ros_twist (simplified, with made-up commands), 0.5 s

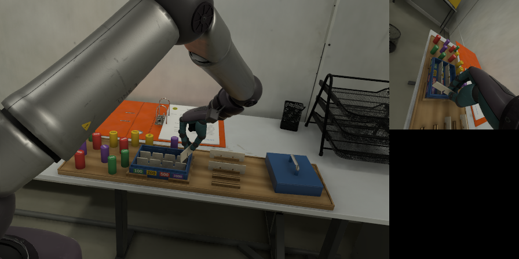R 567 -275 110, 12 4 -99, 53 84 10, 0, tips 15 38 124, 24 52 125, 7 53 125, -10 43 56, -22 41 51. Base. Camera -205 -222 538, 90 -7 -44, -4 -100 8

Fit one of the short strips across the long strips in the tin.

twist: {linear: {x: 0.030, y: 0.062, z: -0.026}, angular: {x: -0.05, y: -0.03, z: 0.69}}
gripper: {position: 0.000}
thumb: {thumb_x: 0.000, thumb_y: 0.000, thumb_z: 0.000}
index: {index_x: 0.000, index_y: 0.000, index_z: 0.000}
middle: {middle_x: 0.000, middle_y: 0.000, middle_z: 0.000}
ring: {ring_x: 0.000, ring_y: 0.000, ring_z: 0.000}
little: {little_x: 0.000, little_y: 0.000, little_z: 0.000}
cmd_vel: {linear: {x: 0.000, y: 0.000}, angular: {z: 0.000}}
